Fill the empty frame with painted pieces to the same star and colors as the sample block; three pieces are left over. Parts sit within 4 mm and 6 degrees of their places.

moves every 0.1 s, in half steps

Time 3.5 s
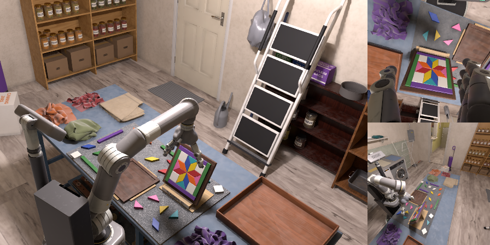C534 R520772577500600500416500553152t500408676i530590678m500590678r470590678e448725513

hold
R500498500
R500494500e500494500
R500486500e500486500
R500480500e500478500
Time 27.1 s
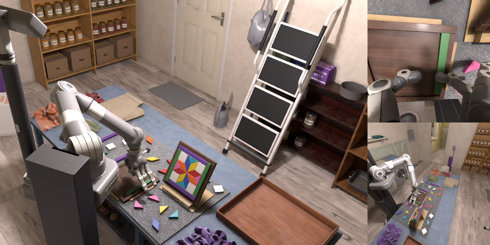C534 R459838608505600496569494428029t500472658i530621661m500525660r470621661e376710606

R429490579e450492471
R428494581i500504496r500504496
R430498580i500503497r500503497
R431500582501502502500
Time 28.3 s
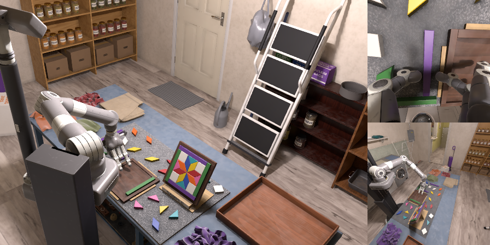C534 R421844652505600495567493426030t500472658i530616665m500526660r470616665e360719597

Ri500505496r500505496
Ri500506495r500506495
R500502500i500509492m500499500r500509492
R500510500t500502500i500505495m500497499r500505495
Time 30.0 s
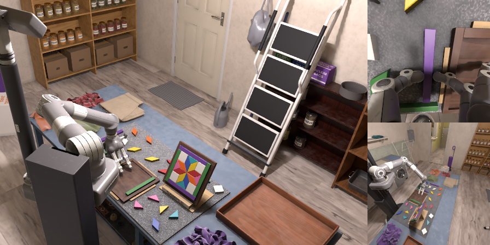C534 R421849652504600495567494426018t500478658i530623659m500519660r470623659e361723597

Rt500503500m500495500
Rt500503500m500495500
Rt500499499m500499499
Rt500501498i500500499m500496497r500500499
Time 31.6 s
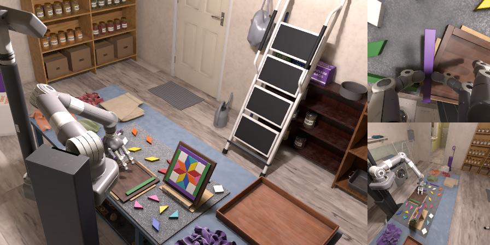C534 R423837639505600498590494456014t500479658i530608670m500516660r470608670e358708594

R514492427500440500500e497460490
R514496429498440501500
R514498427497438499500
R513500430497440499500e499476494
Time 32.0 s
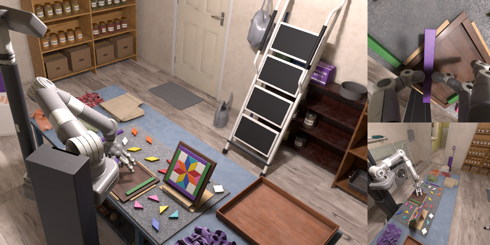C534 R426836623506600500600494502014t500479658i530606671m500516660r470606671e358699592

R514502431498442501500e498488496
R513504434500444500500e498496496
R513506434500444500500e484512490
R513506434498444501500e480528490
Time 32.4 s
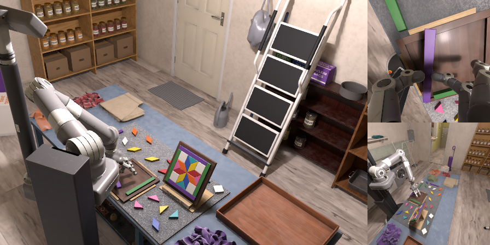C534 R429837608506600503589494545014t500479658i530606671m500516660r470606671e356699591

R513508436498446501500e484532494
R511514450500458500500
R509518467500474500500
R503512483500486500500
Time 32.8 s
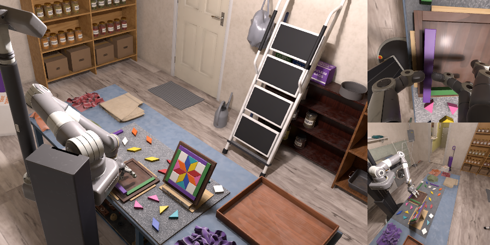C534 R431840599505600504574494567014t500479658i530606671m500516660r470606671e353706590

hold
R500500500
hold
hold
R500504500t500502499m500496498
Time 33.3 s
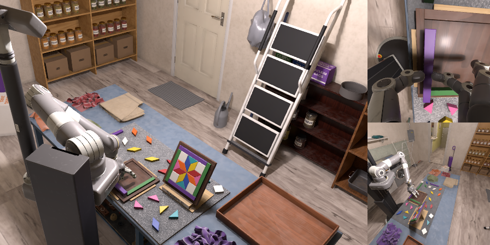C534 R431841598505600504573494569014t500479658i530606671m500516660r470606671e353707590

R498508501i500501499r500501499
R500510500i500502499m500497498r500502499
R500510500i500503498r500503498
R500514500i500504498r500504498
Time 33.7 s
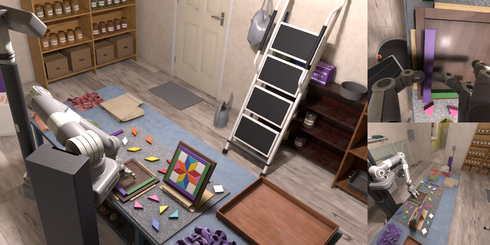C534 R430843598505600504573494569014t500479658i530608669m500516660r470608669e353709590

R500518500500498500500m500497499
R500516500i500503498r500503498
R502510499
hold
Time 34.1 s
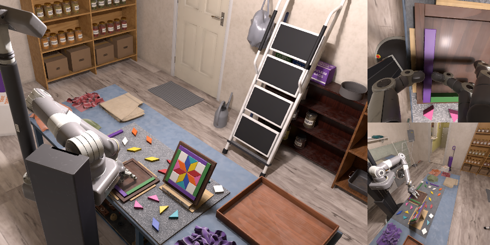C534 R431846598505600504572494569014t500479658i530611667m500516660r470611667e353712590

R502502499i500501499r500501499
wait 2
Rt500501499i500501500r500501500
R500498500t500501500m500499500
R500496500t500499500i500499500m500501500r500499500
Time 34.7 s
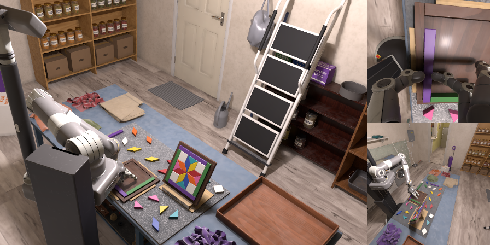C534 R431846598505600504572494569014t500479658i530613666m500516661r470613666e353713591

R500492500t500498500m500502500
R500480500t500496500m500504500
R498470501t500493500i500506496m500509500r500506496
R484470517t500495500i500510493r500510493
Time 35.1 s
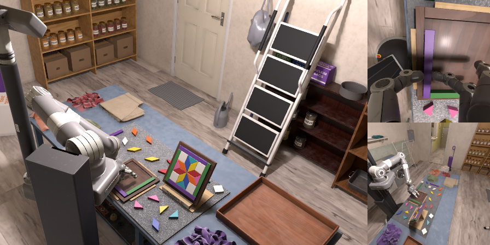C534 R431842598505600504572494569021t500476658i530612666m500520661r470612666e353708590

R465476537i500510493r500510493
R440482560i500507495r500507495
R424486577i500505496r500505496e476464465
R416490585500502500500
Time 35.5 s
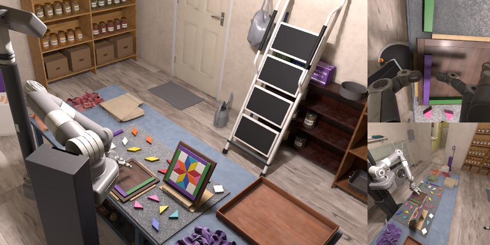C534 R418838611504600504572494569030t500472658i530623658m500526661r470623658e349699584

R416496585
R416500585e484500481
R418506584e481516483
R423510579e483526488
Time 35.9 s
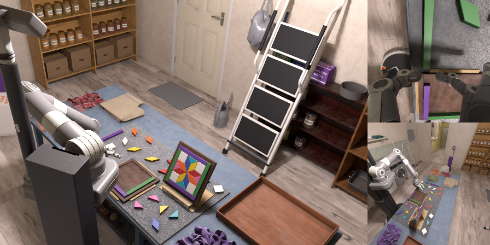C534 R400838630505600504573494568030t500472658i530624657m500526661r470624657e345699580

R428514572e488532494
R447524552
R467532529
R486522513
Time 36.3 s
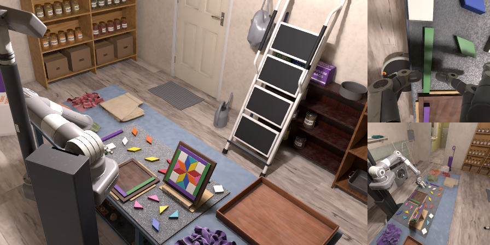C534 R388843642505600504573494568030t500472658i530624657m500526661r470624657e343707579

R497506504
R502498499
hold
hold
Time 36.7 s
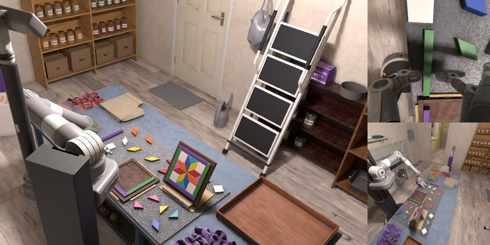C534 R388844642505600504573494568030t500472658i530624657m500526661r470624657e343707580

hold
R500510500t500502499i500499501m500497498r500499501
R500520500i500495504r500495504
R500522500i500499500m500498499r500499500
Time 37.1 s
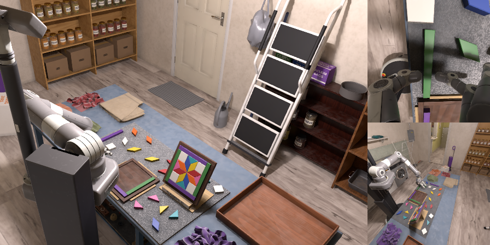C534 R387846642504600504573494568027t500473657i530623658m500524659r470623658e344709580

R502518499i500497503m500499500r500497503
R502512499i500496504m500499500r500496504
R500506500t500501500
Ri500497502m500499500r500497502
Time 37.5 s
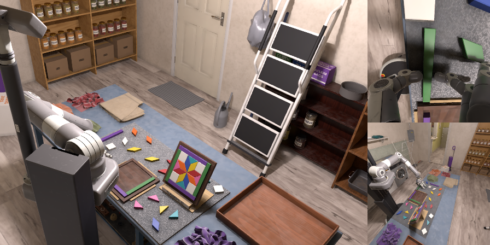C534 R388849642504600504573494568025t500474657i530619662m500523659r470619662e344711581

Rt500500501i500506495m500501501r500506495
R499500498i500505496r500505496
Ri500509492r500509492
R500500500i500505496r500505496
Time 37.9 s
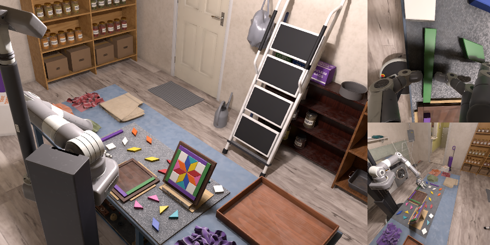C534 R388849642505600504573494568026t500474658i530622659m500523660r470622659e344711581

hold
Rt500506500m500495500
hold
R500500500m500495500
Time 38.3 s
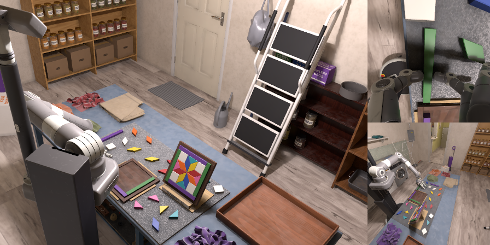C534 R388849642504600504573494568019t500477658i530623658m500520660r470623658e344711581

Rt500504500m500495500
Rt500498500m500495500
Rm500495500
Rt500500499i500501499m500498499r500501499
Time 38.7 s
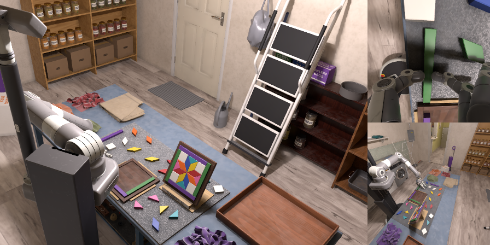C534 R388849642505600504573494568014t500478658i530623658m500516660r470623658e344711581

Rt500503498i500497502m500498498r500497502
Ri500495504r500495504
R500498500t500504499i500495504m500497498r500495504
R500492500i500498502r500498502
